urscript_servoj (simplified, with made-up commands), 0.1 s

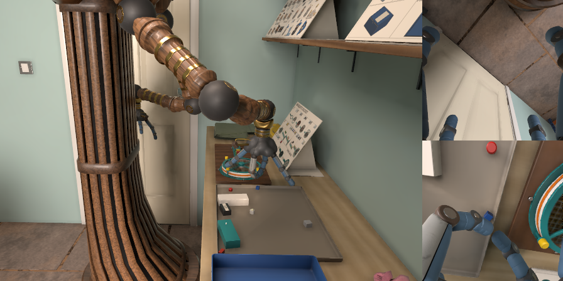R joints 51 62 -114 109 57 -79 9, 532 -158 58, -3 2 -100, 52 85 0, 5, tips 0 -12 163, 142 0 161, 0 12 163, -144 0 160. L joints 15 27 131 118 -20 -100 -63, -117 518 1, 0 0 -100, 0 -100 0, 195, tips 0 110 179, 110 0 179, 0 -110 179, -110 0 179. Torso joints 508. Base. Camera 337 -1375 611, 0 95 -31, 100 1 2
right: servoj([0.8942, 1.0888, -1.9944, 1.9075, 0.9973, -1.3742, 0.1503])
right: rq_move(249)
right: set_thumb([0.000, -0.012, 0.163])
right: set_index([0.142, 0.000, 0.161])
right: set_middle([0.000, 0.012, 0.163])
right: set_ring([-0.144, 0.000, 0.160])
left: servoj([0.2697, 0.4651, 2.2835, 2.0621, -0.3516, -1.7392, -1.1009])
left: rq_move(0)
left: set_thumb([0.000, 0.110, 0.179])
left: set_index([0.110, 0.000, 0.179])
left: set_middle([0.000, -0.110, 0.179])
left: set_ring([-0.110, 0.000, 0.179])
set_torso([0.508])
set_base([0.000, 0.000, 0.0000])

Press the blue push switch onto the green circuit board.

right: servoj([0.8939, 1.0786, -2.0129, 1.8727, 0.9898, -1.3511, 0.1095])
right: rq_move(248)
right: set_index([0.147, 0.000, 0.156])
right: set_middle([0.000, 0.013, 0.163])
right: set_ring([-0.147, 0.000, 0.157])
left: servoj([0.2693, 0.4654, 2.2838, 2.0619, -0.3519, -1.7380, -1.1008])
set_base([0.000, 0.000, 0.0002])
